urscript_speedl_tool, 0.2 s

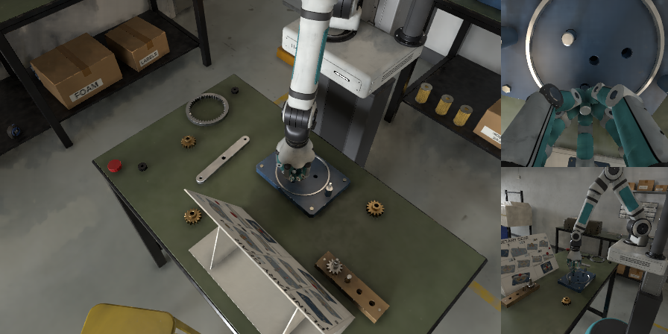R 97 918 645, 0 100 0, 8 0 -100, 6, tips 0 -11 146, 12 -3 146, 6 9 146, -5 9 147, -9 -3 147. Base. Camera 1839, -3 81 59, 100 3 0

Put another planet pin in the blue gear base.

speedl(in_tool([0.000, -0.001, 0.022, 0.00, 0.00, 0.00]), a=5)
rq_move(255)
set_thumb([0.000, 0.000, 0.000])
set_index([0.000, 0.000, 0.000])
set_middle([0.000, 0.000, 0.000])
set_ring([0.000, 0.000, 0.000])
set_little([0.000, 0.000, 0.000])
set_base([0.000, 0.000, 0.00])
